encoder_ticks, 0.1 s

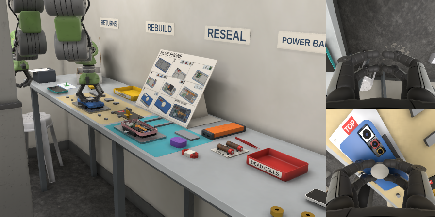R joints -60 26 41 22 146 108 -119, 355 278 25, 0 0 -100, 81 -58 0, 14, tips 18 -17 128, 18 13 128, -18 12 128, -18 -15 129. L joints 83 -1 64 37 44 -124 -38, 140 666 55, 0 0 -100, -100 -2 0, 4, tips 19 10 130, 18 -10 130, -18 -10 130, -18 10 130. Torso joints 738. Base. Camera -340 -1272 485, 56 78 -28, 81 -59 0
1366,2344,2513,2298,3705,3274,695,14,18,-17,128,18,13,128,-18,12,128,-18,-15,129,2991,2038,2773,2470,2545,632,1615,4,19,10,130,18,-10,130,-18,-10,130,-18,10,130,738,0,0,2048

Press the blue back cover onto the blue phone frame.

1367,2351,2495,2298,3713,3259,702,0,18,-15,127,18,5,125,-18,4,123,-18,-3,123,2990,2040,2771,2468,2544,633,1615,4,19,10,130,18,-10,130,-18,-10,130,-18,9,130,737,0,0,2048
